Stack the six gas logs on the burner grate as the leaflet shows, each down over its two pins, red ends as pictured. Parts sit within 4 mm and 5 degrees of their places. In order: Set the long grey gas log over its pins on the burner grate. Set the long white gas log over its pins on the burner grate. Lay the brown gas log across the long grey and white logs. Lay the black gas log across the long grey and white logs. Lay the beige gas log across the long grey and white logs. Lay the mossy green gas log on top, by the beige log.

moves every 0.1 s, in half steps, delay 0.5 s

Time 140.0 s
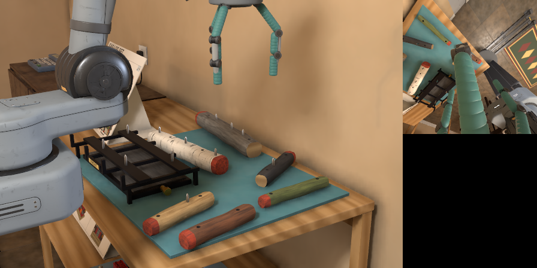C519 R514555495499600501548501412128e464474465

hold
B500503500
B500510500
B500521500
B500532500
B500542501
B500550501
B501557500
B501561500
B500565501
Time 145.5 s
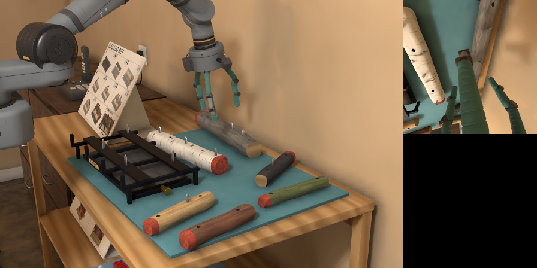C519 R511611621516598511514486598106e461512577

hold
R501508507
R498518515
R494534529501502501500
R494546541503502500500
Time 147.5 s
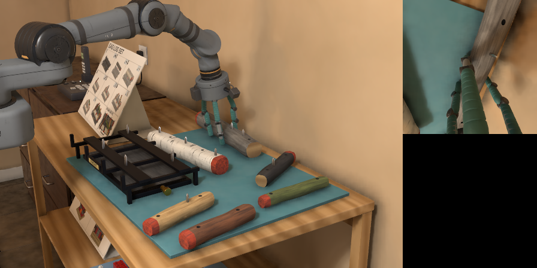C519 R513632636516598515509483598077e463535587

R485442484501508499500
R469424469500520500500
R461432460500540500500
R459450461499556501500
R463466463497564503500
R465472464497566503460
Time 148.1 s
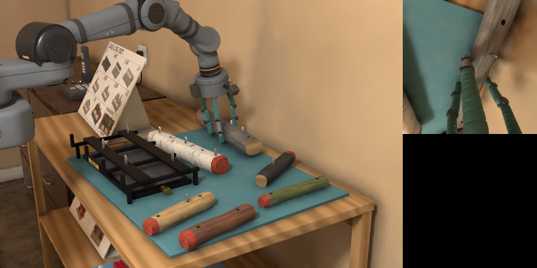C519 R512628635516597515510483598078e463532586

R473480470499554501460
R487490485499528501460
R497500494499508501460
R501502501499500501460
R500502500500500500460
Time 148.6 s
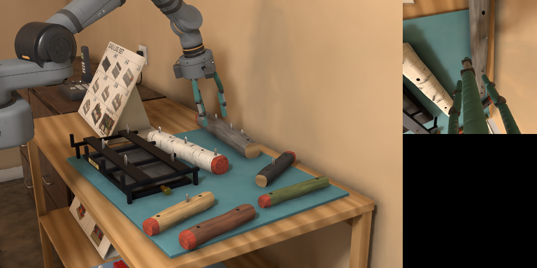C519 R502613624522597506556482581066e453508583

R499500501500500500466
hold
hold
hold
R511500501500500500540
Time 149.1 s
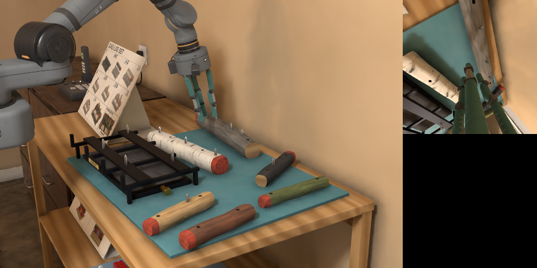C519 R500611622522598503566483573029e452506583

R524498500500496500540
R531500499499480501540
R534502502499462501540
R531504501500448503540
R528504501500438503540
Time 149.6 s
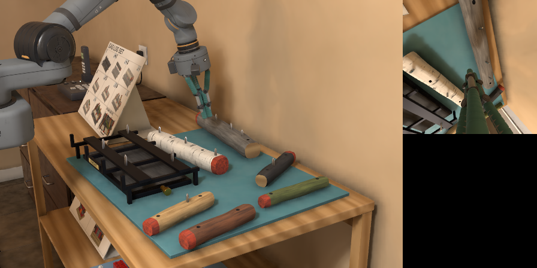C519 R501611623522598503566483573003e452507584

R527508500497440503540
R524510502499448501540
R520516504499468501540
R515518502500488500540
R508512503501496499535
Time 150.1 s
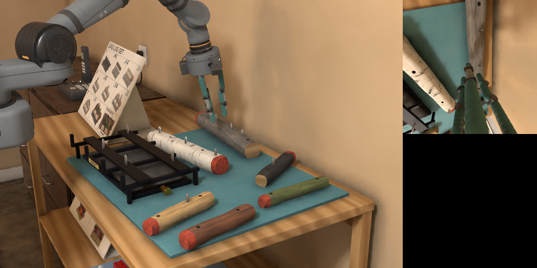C519 R508612623518598508541485590039e458511581

hold
R500498500500500500500
hold
R500500500
R499504501
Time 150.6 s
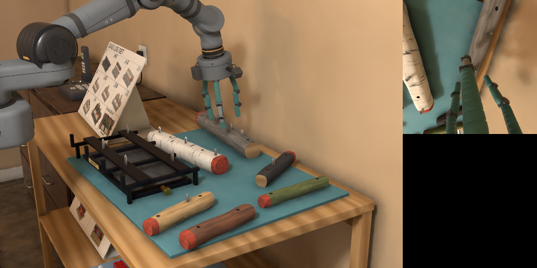C519 R514616624514598513511486598089e464518578

R498510507
R498518515
R496534528
R494548541
R492558542
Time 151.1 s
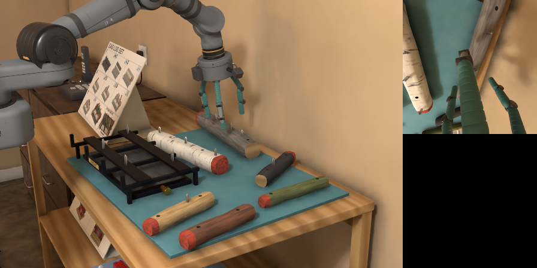C519 R514615623514598513511486598106e464518578

R495556539501500499460
R499544525501500499460
R502530511501500499460
R504514504501500499460
R503504500501500499460
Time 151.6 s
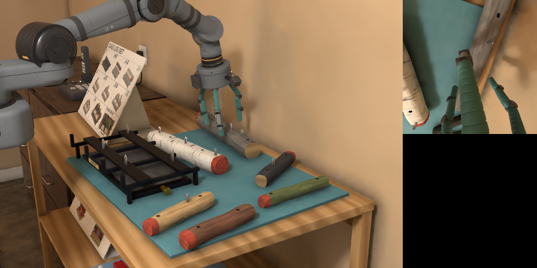C519 R512624630513598512511486598106e464526583

R500500500500500500460
R499502501500500500460
R499502501500500500490
R500502500500500500490
R500502500500500500490
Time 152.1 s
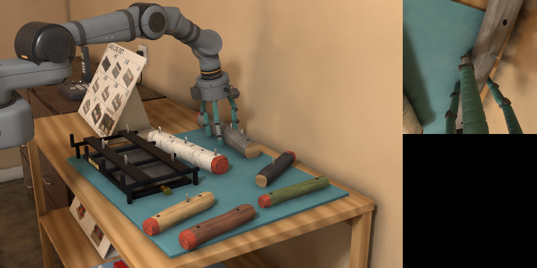C519 R512633635514598513511485598077e463537587

hold
hold
R497488500
R494470497
R485442484500508500500
R472422469500520500500
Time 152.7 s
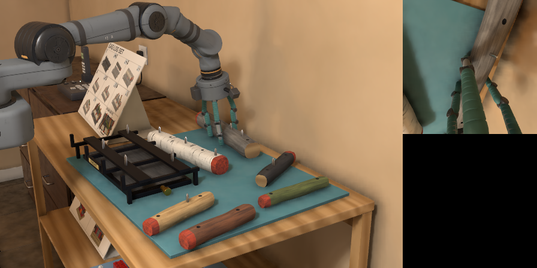C519 R512633635514598513511485598076e463537587

R462426461500540500500
R459442461500556500500
R462458464500562500500
R466466469500562500500
R468470467499564501500
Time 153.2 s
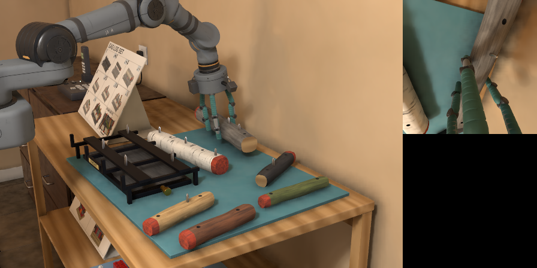C519 R509623632515598512518485597076e461524585

R469472469500566500500
R469476469500566500500
R470478470500564500500
R470480470500564500500
R473480470500564500500
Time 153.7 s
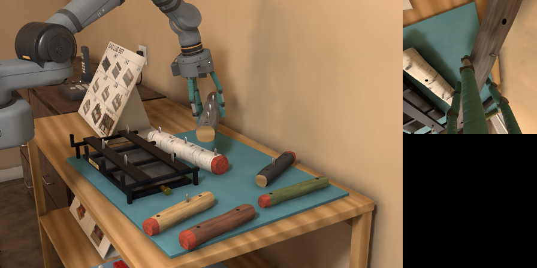C519 R499612622519598502567485572076e453507583

R470482470500564500500
R470482470500564500500
R470486470500564500500
R470486473500564500500
R467486470499564501500
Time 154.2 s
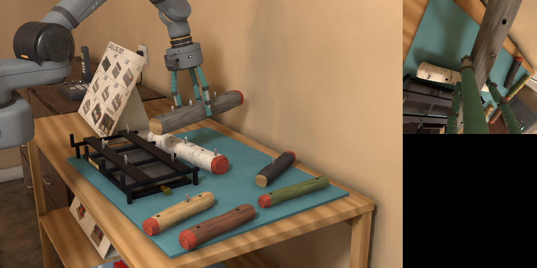C519 R492607614517598491597485519076e448501583

R467486470500564500500
R467488470500564500500
R465490467500564500500
R463490466500564500500
R462492464499564501500
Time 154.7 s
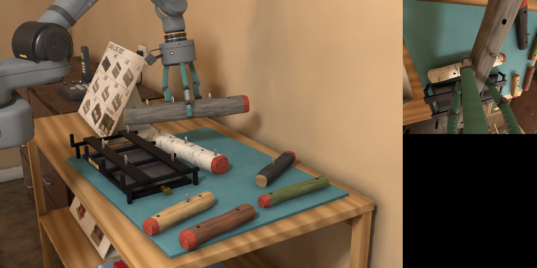C519 R484604606508598483590486460076e446498582

R461494463500564503500
R458500460501564501500
R454510458500558500500
R455520460499548501500
R470524473499530501500
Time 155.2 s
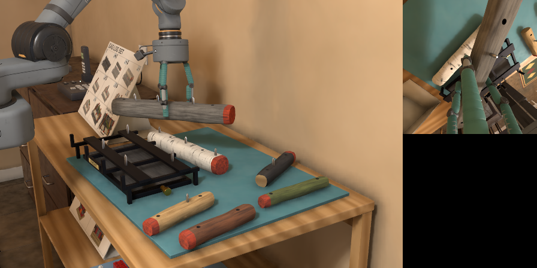C519 R475602598499598482556485418076e444494579

R485526487499514501500
R496516496
hold
hold
hold
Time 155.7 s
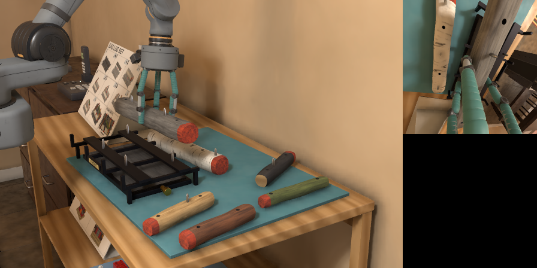C519 R464606588489598486505486401076e443489572

hold
R499502499500500503500
R497506497
R499508496501502501500
R499508499
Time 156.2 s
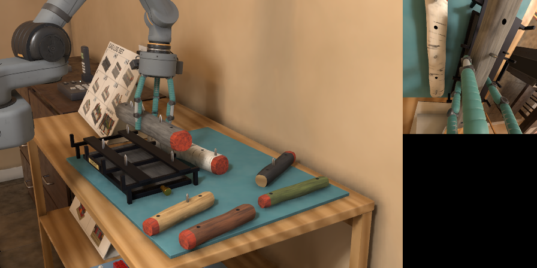C519 R463608587488598485504486401076e444490573

R499506499
R500506500
R500508500
R500508500
R499508501
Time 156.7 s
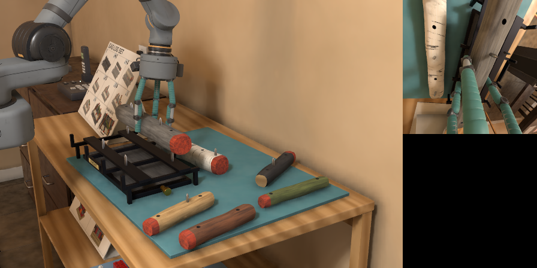C519 R463610586487598486503486401076e446491573

R497508500
R499508499
R500508500
R500508500
R500508500
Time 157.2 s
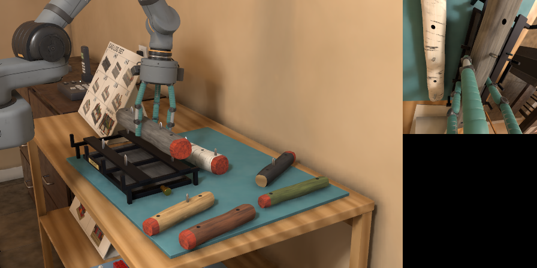C519 R463613586487598486503486401076e447493574

R500508500
R500508500
R500508500
R499506499
R500502500
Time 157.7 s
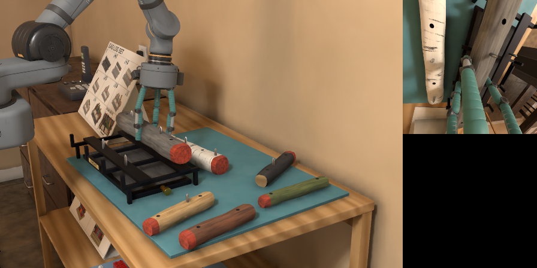C519 R463616586487598486503486401076e448495575

hold
hold
R500500500501500501526
hold
hold
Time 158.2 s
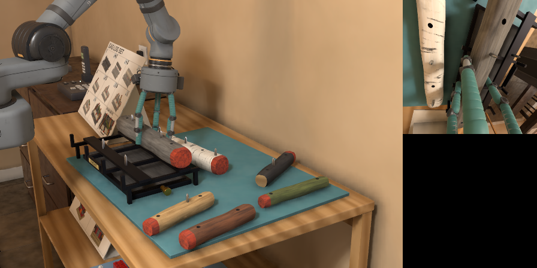C519 R463619586487598485503486401076e449496576

hold
hold
hold
hold
hold
R501484501
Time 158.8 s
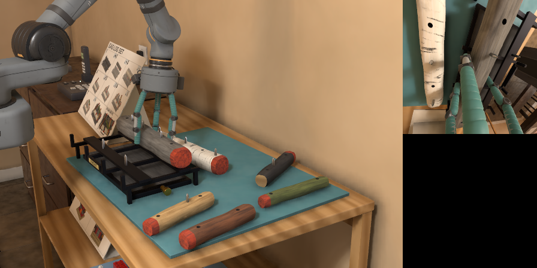C519 R463619586487598486503486401089e449497576

R504466504
R508442509
R509426510
R508434509
R505456506
R503480503
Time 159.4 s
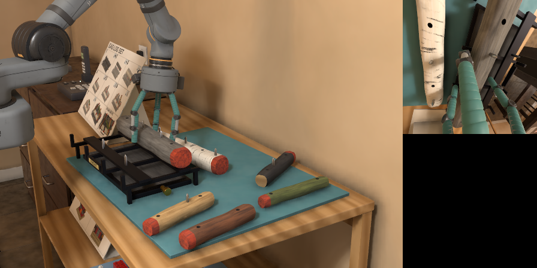C519 R463616587486598486503486401102e448495575

hold
R500500500499500499500
hold
hold
B500499500
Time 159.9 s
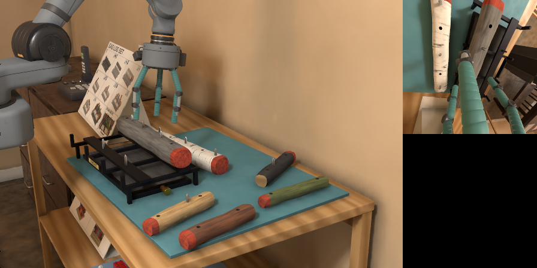C519 R465601589487598487504487401102e443489571

B499490500
B499476500
B500463499
R506500492501500501500 B500460499
R504500496 B500467499
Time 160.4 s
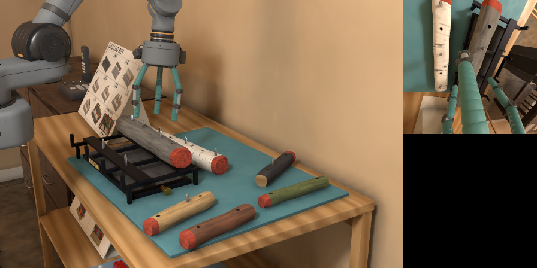C519 R465601589487598486503486401102e443489571

B500484500
hold
hold
hold
hold
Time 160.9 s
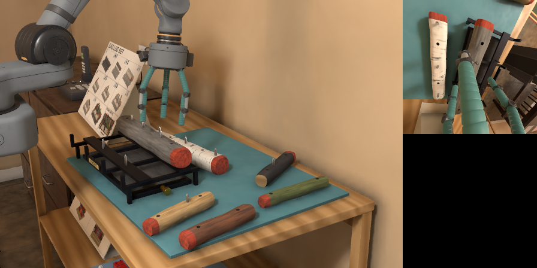C519 R473601574487598486503486401102e451489556

hold
hold
hold
B500497500
B500488500
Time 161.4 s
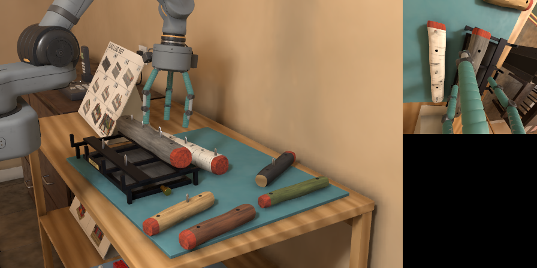C519 R473601574487598486504486401102e451489556

B500480500
B500480500
hold
hold
hold
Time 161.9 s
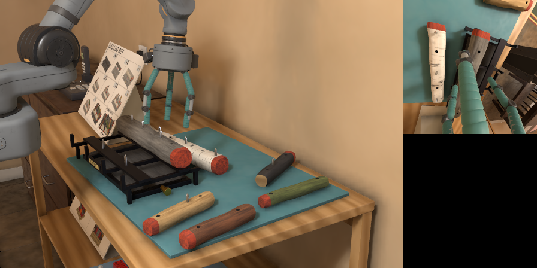C519 R474601573487598486503486401102e452489554

hold
hold
hold
hold
hold
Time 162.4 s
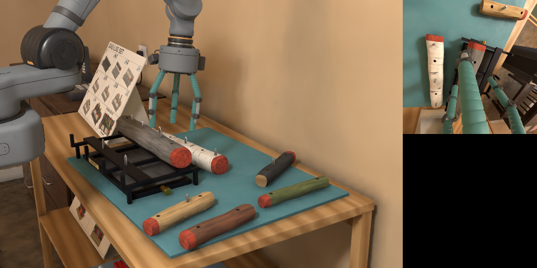C519 R477601567487598486503486401102e455489550

hold
hold
hold
B500499500
B500498500
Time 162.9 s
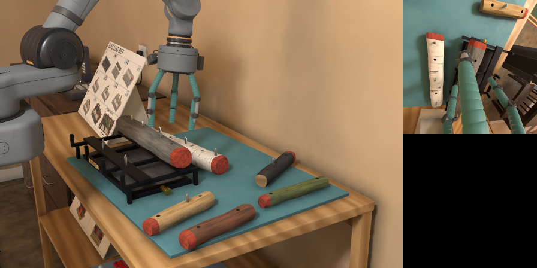C519 R477601568487598486503486401102e455489550

hold
hold
hold
hold
B500495500
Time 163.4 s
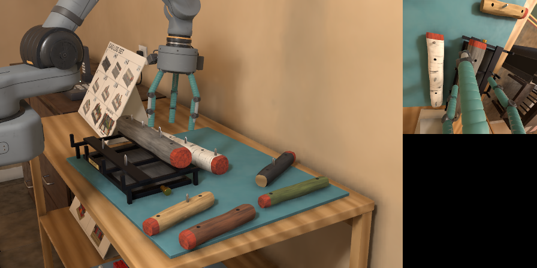C519 R477601567487598486503486401102e455489550

B500482500
B499468500
B499463500
B500470500
B500486500
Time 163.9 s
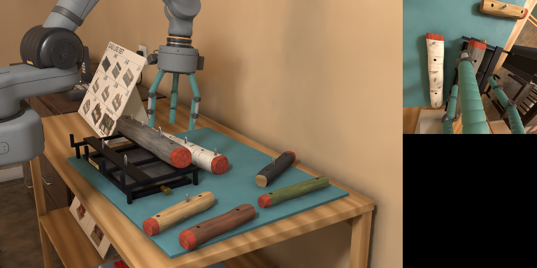C519 R477601567487598486503486401102e455489549

hold
hold
hold
hold
hold
